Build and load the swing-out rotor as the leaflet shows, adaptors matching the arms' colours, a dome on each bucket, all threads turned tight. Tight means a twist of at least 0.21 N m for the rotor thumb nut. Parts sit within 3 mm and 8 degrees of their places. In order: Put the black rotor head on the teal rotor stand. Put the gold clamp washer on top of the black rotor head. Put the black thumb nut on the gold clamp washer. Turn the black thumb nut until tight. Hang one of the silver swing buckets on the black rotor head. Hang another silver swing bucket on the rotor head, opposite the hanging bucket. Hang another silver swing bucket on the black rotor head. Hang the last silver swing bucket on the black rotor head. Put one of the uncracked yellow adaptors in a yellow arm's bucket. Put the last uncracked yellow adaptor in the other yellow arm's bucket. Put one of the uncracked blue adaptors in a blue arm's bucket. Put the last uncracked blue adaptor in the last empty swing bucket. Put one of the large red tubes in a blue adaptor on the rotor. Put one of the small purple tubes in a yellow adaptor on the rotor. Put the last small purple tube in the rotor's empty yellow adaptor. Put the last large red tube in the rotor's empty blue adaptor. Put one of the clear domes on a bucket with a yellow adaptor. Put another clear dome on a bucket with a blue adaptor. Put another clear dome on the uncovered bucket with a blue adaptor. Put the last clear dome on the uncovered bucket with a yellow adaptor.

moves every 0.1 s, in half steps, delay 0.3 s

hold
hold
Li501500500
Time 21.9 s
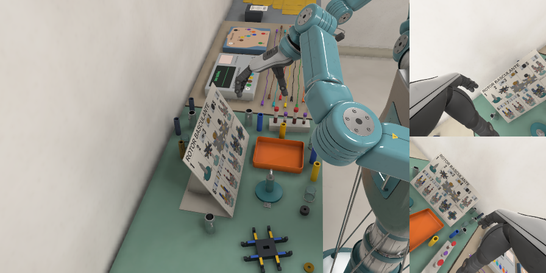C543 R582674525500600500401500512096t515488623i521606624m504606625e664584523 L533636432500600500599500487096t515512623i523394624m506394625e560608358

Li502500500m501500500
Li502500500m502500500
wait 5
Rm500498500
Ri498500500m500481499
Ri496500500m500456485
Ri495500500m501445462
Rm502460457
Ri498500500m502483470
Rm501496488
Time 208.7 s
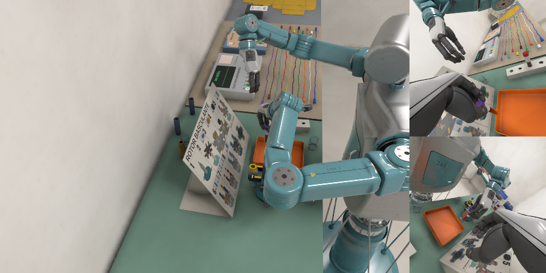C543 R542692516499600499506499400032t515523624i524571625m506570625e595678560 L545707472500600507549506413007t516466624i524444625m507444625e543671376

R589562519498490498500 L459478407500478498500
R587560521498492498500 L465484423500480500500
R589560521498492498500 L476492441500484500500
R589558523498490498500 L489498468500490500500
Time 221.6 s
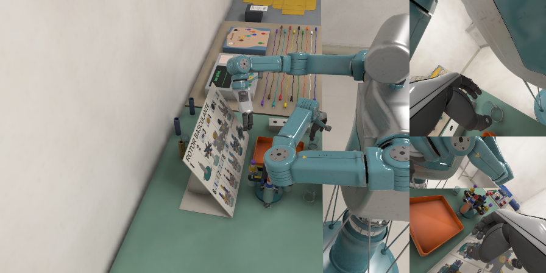C543 R530717494500600500506500400027t515526624i524568625m506567625e587687548 L600735495503600503440504420050t515486624i524420625m507421625e548689413

R514504604498516500500 L500524500t500496500i500505500m500504500
R510512608498516500500 L500508500i500505500m500505500
R502524604498516500500 Lt500497500i500505500m500505500
R492534600498518500500 Lt500497500i500505500m500505500
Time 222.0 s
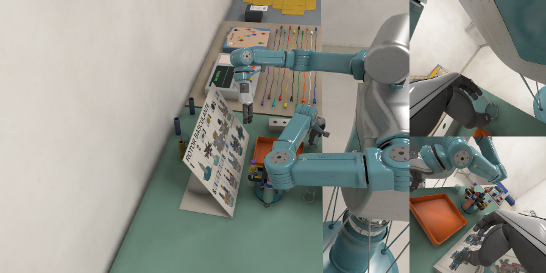C543 R533716510500600499496499400050t515515624i524579625m506579625e595686558 L600743495503600503440504420040t515480624i524425625m507426625e549693412

R481546587500518500500 Lt500500501i500505500m500505500
R472556569500516500500 Lt500498500i500501500m500501500
R463558539500514500500 Lt501492498i500502499m500502499
R458554512500514500500 L500498498t501486497i499504499m500503498
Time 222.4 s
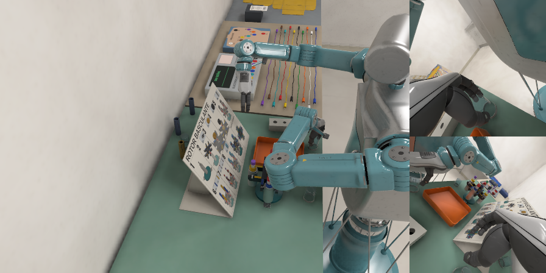C543 R532721531499600497484497401050t515514624i524580625m506580625e601688563 L600744495503600503440504420033t515478624i524431626m507431625e549693412

R460542487500512500500 L500482498t501487497i499506499m499505498
R465526475500508500500 L496464492500498500500t501487497i499508498m499507498
R477512481502504502500 L487448476500496500500
R490504492502502502500 L476438457500494500500
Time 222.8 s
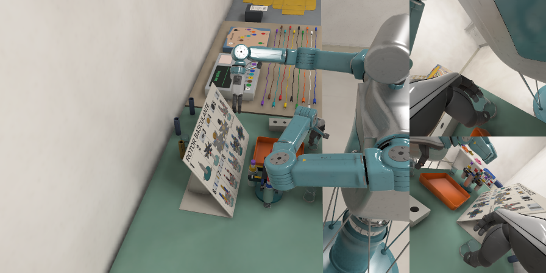C543 R525733538500600496473496404050t515514624i524580625m506580625e597691558 L600743495503600503440504420031t515476624i524431626m507431625e549692412

L466434441500494500500
L460436431498494500500
L455438428498494500500
L453442424498494500500
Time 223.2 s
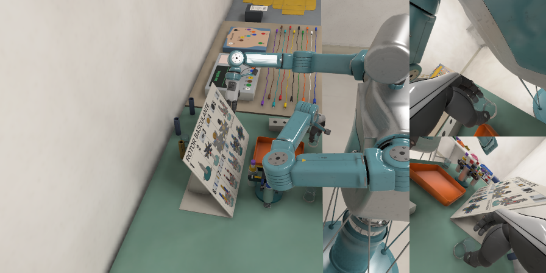C543 R521735535499600497471497404050t515514624i524580625m506580625e595691555 L596732489502600504443504418030t515477624i524432625m506432625e545686404

L453444422500496500500e495462406
L453448422500496500500e501464404
L453450422498494498500e509470404
L451452420498494498500e519476405
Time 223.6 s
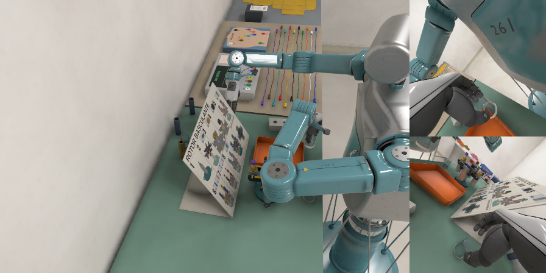C543 R521735535499600497471497404050t515514624i524580625m506580625e595691556 L587719474502600503446504416030t515477624i524432625m506432625e542678385

L449454418498494500500e525478403
L449458418498494500500e531482407
L447464418498494500500e537488411
L447470422500494500500e541490420
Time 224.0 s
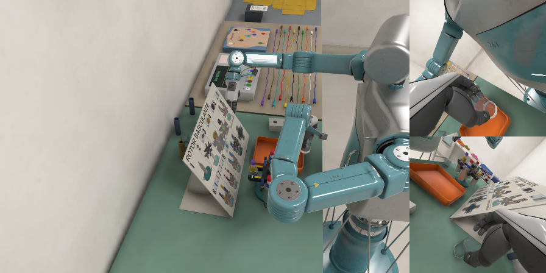C543 R521735535499600497471497404050t515514624i524580625m506580625e595691556 L577709457502600504450504414030t515477624i524432625m506432625e546673365

L452486438
L460498457498496498500
L477502479t500487497
L490502492
